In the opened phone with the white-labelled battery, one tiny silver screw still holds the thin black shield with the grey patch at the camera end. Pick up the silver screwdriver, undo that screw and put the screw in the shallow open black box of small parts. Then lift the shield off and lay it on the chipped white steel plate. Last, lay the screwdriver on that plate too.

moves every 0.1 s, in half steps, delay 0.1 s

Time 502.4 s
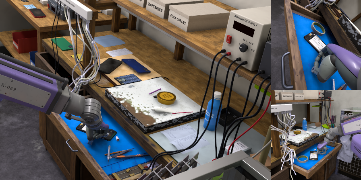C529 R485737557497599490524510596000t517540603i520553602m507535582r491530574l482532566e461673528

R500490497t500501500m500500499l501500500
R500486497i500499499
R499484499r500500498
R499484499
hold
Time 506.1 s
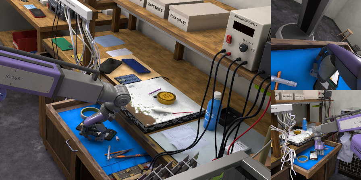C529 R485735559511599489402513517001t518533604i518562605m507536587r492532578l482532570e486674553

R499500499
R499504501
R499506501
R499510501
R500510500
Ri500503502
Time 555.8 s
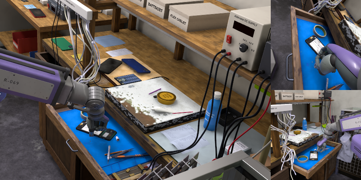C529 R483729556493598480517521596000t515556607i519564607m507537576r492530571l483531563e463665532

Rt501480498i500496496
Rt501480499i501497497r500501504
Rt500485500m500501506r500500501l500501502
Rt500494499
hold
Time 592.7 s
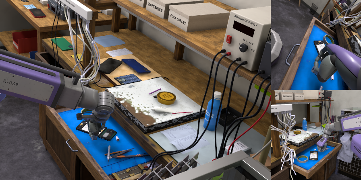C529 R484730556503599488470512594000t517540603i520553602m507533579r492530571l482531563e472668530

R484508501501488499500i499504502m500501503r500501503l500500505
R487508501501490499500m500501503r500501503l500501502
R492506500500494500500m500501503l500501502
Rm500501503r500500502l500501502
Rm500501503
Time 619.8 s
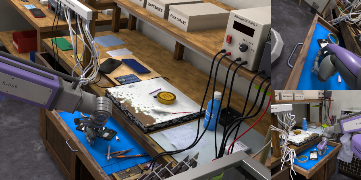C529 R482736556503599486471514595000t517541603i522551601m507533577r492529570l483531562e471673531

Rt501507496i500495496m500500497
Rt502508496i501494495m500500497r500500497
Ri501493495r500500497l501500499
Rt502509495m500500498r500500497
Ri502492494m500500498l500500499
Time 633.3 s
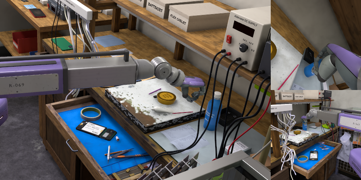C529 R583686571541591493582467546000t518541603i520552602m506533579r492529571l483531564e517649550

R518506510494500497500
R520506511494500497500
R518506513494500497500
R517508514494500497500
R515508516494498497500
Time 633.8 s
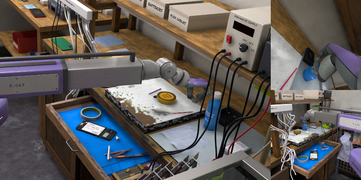C529 R589688574542590488582468548000t518541603i520552602m506533579r492529571l483531564e522651555

R517508514494498497500
R518508516494500497500
R517510517493500496500
R518510516493498496500
R520510514493498496500
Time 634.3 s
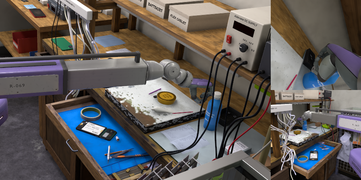C529 R594691578545588483580469550000t518541603i520552602m506533579r492529571l483531564e526653560

R525508511493500496500
R527506510493500496500
R530506504493500496500
R531508500490500496500
R533510496490500496500
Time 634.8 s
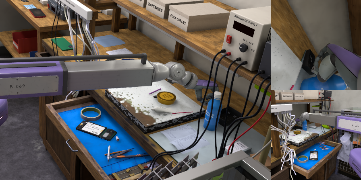C529 R601694581548585478579470553000t518541603i520552602m506533579r492529571l483531564e532657565

R531510494492500497500
R528512492494502497500
R526514489494502497500
R518516490
R510518493496500499500
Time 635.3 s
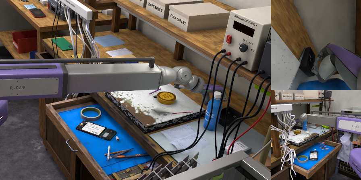C529 R609698579549582472579471554000t518541603i520552602m506533579r492529571l483531564e539660566

R503520497
R499520499
R499512499
hold
hold
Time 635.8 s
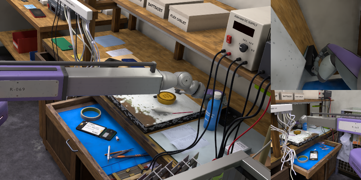C529 R610702578550582470579472555000t518541603i520552602m506533579r492529571l483531564e541665566

hold
hold
hold
R497496500
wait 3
Ri500499499
Rt500499500i500502500m500501503r499501502l500501502
Rt500496501i499506502m500502506r499501503
Rt500495501i499507502m500503507l500500502
Rm500501503r500501503l500501502
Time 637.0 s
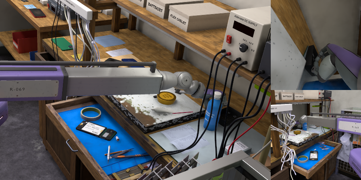C529 R610702578549582470579472555000t517540603i520554602m506534582r491530573l482531565e541665566

Rm500501502r500501503l500501502
Rr500501503l500501502
Rl500500504
Rm500500501l500500504
Rr500500501l500500502
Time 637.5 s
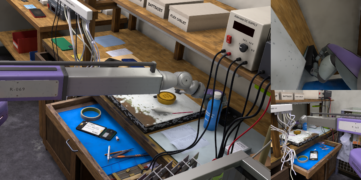C529 R610702578549582470579472555000t518536604i519559604m506536586r491531577l482532568e541665566

Rl500500501
hold
hold
hold
hold
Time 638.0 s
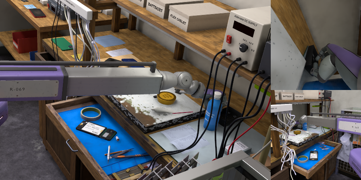C529 R610702578549582470579472555000t518536604i519559604m506536587r491532579l482532570e541665566

hold
hold
hold
R499480499
R497462500503500500500
R489450506510500499500
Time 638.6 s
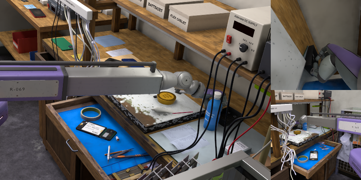C529 R610701578549582470579472555000t518536604i519559604m506536587r491532579l482532570e541664566

R480448514517500497500
R477448520525500494500
R480452517531502494500
R491454508534504497500
R504454499537504500500
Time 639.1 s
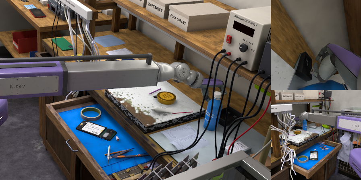C529 R606690582552584484578461549000t518536604i519559604m506536587r491532579l482532570e536656565

R520458486537506503500
R528462480535506504500
R527464482535506504500
R517464489534506500500
R507474493523504500500
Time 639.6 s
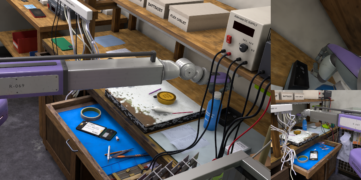C529 R611680581549587508581451531000t518536604i519559604m506536587r491532579l482532570e540650557

hold
hold
hold
hold
R477496511506502497500
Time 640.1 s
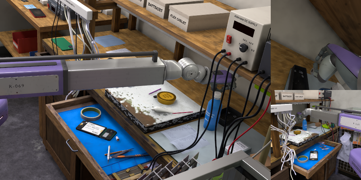C529 R612677581549586516582448524000t518536604i519559604m506536587r491532579l482532570e541649555

R456494521510506496500
R438492522511508500500
R435492511513510504500
R436496498511514509500
R439500487511518511500
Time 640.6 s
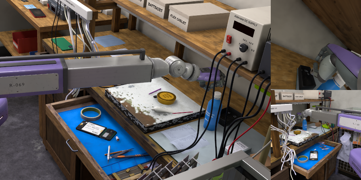C529 R600676585550584520584447515000t518536604i519559604m506536587r491532579l482532570e530650558

R445504476511522514500
R452506469511524517500
R459508462508526517500
R465510459508526517500
R470514456510528516500
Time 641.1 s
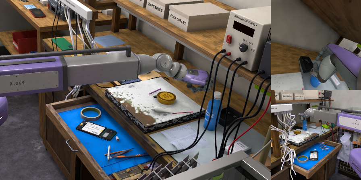C529 R588679578543588519590458492000t518536604i519559604m506536587r491532579l482532570e518647558

R475514455508530514500
R480516455508532514500
R485516456508534514500
R490520456510534513500
R495520458508534511500
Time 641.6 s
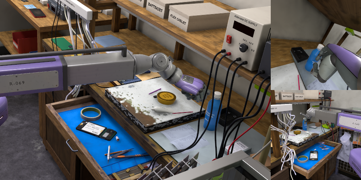C529 R582683567536592516589471464000t518536604i519559604m506536587r491532579l482532570e515647556

R499522459510536513500
R503524460510536513500
R509526463510536513500
R511528466510536513500
R514528469510538516500
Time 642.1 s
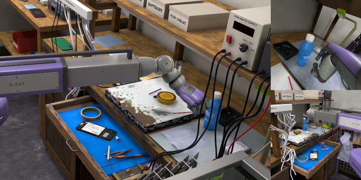C529 R583690557531594514576485436000t518536604i519559604m506536587r491532579l482532570e519649556

R516528470511538517500
R517526475511538517500
R517524477513538518500
R517522480511536520500
R514518483511532520500
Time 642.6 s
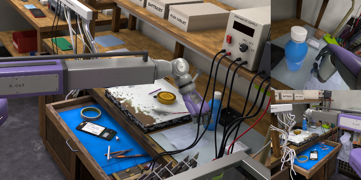C529 R587698550522596516551502414000t518536604i519559604m506536587r491532579l482532570e533650557

R509510489507522513500
R503500494
hold
hold
hold
R486498517511500494500
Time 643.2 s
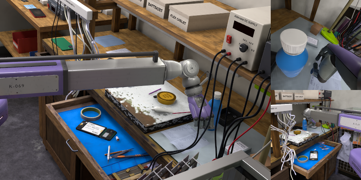C529 R589700549517597517540509409000t518536604i519559604m506536587r491532579l482532570e542650556

R474500534521500487500
R467498547530502485500
R472494551533502485500
R474490554534500483500
R479486555533500485500
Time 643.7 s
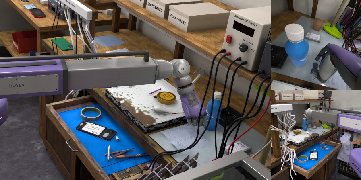C529 R584700558526591534540522411000t518536604i519559604m506536587r491532579l482532570e533650556

R483484554534500486500
R488482554534500489500
R494480551533498490500
R500476551533498490500
R504476550530498490500
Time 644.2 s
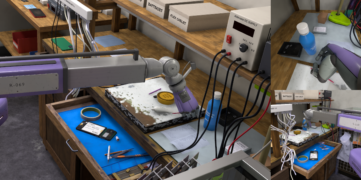C529 R581696573535574557544541420000t518536604i519559604m506536587r491532579l482532570e524650557

R507476547530498490500
R513476544528498492500
R518476544530498493500
R524476541527496493500
R528476540527498493500
